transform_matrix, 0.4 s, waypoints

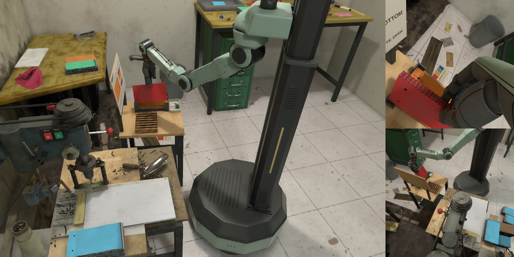R 660 -338 668, -19 33 -93, 31 -88 -37, 8, tips 20 42 149, 30 69 150, 9 69 149, -14 52 67. Base. Camera 60 1142 1561, 16 -77 -62, -97 -23 3
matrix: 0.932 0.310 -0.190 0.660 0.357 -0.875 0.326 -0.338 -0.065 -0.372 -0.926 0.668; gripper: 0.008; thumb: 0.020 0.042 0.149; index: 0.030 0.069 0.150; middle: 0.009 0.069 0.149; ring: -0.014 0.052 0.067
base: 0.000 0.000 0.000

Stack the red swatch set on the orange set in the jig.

matrix: 0.933 0.334 -0.130 0.649 0.359 -0.868 0.344 -0.335 0.002 -0.368 -0.930 0.656; gripper: 0.000; thumb: 0.021 0.062 0.142; index: 0.029 0.060 0.146; middle: 0.007 0.057 0.143; ring: -0.014 0.051 0.067
